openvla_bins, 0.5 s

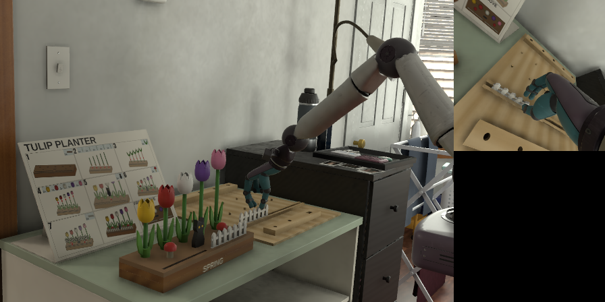R 91 158 1601, -2 99 15, -80 -10 60, 16, tips 14 32 124, 24 62 125, 6 62 125, -10 40 66, -22 39 59. Base. Camera 495, 5 -98 -17

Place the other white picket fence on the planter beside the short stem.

127 136 129 128 128 128 36 128 130 128 128 127 128 128 126 128 128 128 128 128 128 128 128 128 128
